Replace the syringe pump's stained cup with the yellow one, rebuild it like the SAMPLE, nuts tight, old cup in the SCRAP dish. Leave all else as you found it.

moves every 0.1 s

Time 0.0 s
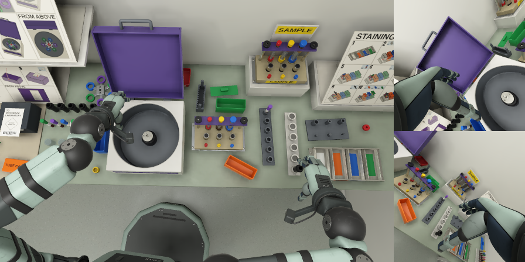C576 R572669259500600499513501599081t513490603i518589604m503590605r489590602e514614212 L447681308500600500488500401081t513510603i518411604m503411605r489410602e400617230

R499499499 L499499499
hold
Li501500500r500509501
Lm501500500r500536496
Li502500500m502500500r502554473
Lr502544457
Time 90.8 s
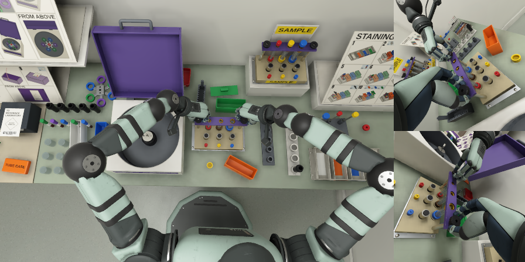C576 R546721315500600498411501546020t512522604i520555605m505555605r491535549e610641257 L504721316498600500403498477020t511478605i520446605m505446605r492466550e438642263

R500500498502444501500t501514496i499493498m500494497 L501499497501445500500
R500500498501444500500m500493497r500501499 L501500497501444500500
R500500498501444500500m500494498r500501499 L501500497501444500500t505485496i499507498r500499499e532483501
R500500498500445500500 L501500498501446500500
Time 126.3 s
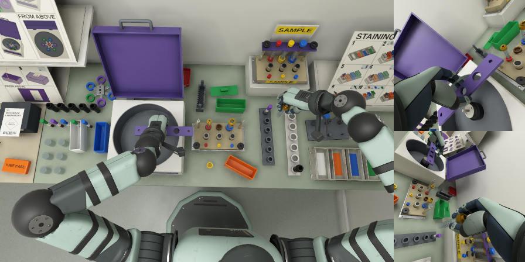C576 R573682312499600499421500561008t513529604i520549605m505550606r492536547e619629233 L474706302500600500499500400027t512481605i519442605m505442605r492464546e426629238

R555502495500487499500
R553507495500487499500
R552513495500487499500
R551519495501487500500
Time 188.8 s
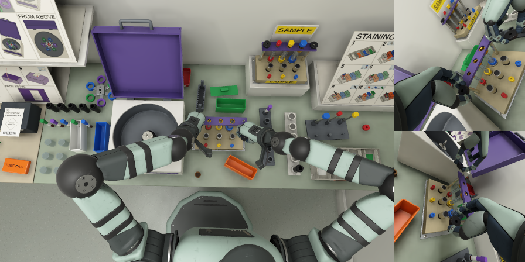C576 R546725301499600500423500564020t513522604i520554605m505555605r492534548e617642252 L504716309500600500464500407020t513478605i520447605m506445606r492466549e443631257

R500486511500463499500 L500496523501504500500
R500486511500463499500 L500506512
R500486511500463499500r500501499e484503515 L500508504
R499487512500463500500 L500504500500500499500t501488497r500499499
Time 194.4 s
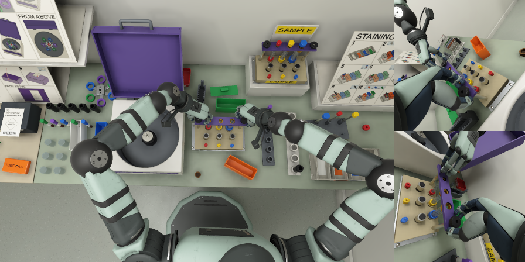C576 R546721315501600498428502569032t513517604i520561606m506562606r492534550e607637256 L504721316500600500400500504034t514485605i520438606m505440606r492465551e442645268

R500500500500444500500r500499505e507519511 L500500500500445500500t499498500r500501505
R500500500500444500500r500500504 L500500499500445500500r500501504
R500500499500444501500 L500500499500444500500
R501500498500444501500 L500499500500444500500
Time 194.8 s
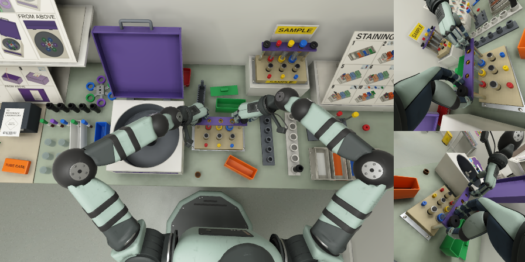C576 R546721315501600499400501492032t513517604i520561606m506562606r492534555e605643262 L504721316500600499430500429032t513483605i520438606m506439606r492466555e435641261

R501500498500445500500 L501499500500445500500e533482504
R500500498500446500500 L500499500500446501500
R500500498499446500500 L500500500500446501500
R500500498499445500500 L500499500500445501500
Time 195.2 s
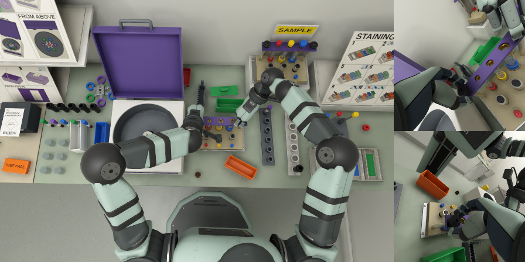C576 R546721315501600499438500422032t513517604i520561606m506562606r492534555e586648271 L504721316500600499502499400032t513483605i520438606m506439606r492466555e454633263

R500499498499448500500 L501499500501447500500
R500499498499454500500 L500499499501452500500
R500499498500467500500 L500500498500465500500e543504500
R500499498500484500500 L500500498500483500500
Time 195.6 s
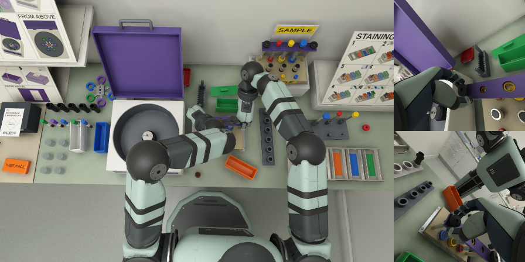C576 R546721315500600499492499400032t513517604i520561606m506562606r492534555e570654274 L504721316501600500559500419032t513483605i520438606m506439606r492466555e477632264

hold
hold
hold
hold
R500500498500501500500t500501500i499497500m500498500 L500499499500501500500t500498500i500503500m500502500
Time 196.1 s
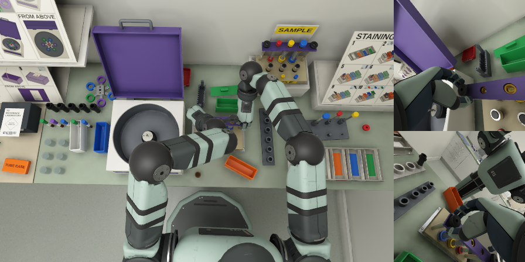C576 R546721315501600499493499400032t513517604i520561606m506562606r492534555e570654274 L504721316501600500559500420032t513483605i520438606m506439606r492466555e479632264

R500500498500502500500t500505500i499493500m500494500 L500499499500502500500t500494500i500507500m500506500
R500499498501503500500 L500499499500502500500i500507500
Rt499505500i500493499m500494499 L500500499500502500500t499494500i500507500m500506500
R500499499500502500500t499502500i500498499m500494499 L500500499500503500500t499495499i500502499m500500499
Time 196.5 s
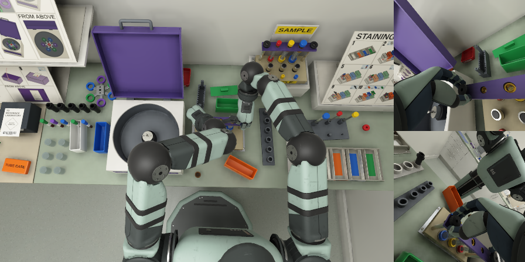C576 R546721315501600499490499401022t513521605i520555606m506556606r492534555e570653274 L504721316500600500557500418022t513478605i520444606m506443606r492466555e478632263

R500499499500504500500t500503499i500497499m500498499 L500500498500504500500t500495498i499505498m500503498
R500499499500509500500t501508498i499494499m499496499r500500499 L500500498500509500500t501490497i499507498m500506498r500500498
R500499499500518500500t501513496i499492498m499494497r500500497 L500499499500518500500t501486496i499510497m499509497
R500499499501534499500t501509498i499493498m500495498 L500499499500534500500r500500497
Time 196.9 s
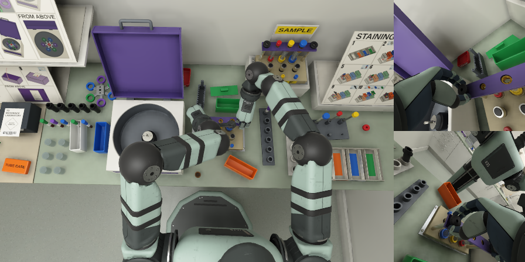C576 R546721315501600499469499405020t512523604i520555606m505556605r492534553e574653274 L504721316500600500538500408020t513477604i520445605m505444605r492466554e474631263

R499499499501548499500m500495498 L501500498500548499500
R499499499501553500500t502509498i499493498m500494498r500500498 L501499498500553499500m500507498r500500498
R500499499501553500500t502512497i499492498r500500498 L501499498500554499500r500500498
R500498499501554500500r500500498e548491481 L501499498500555499500
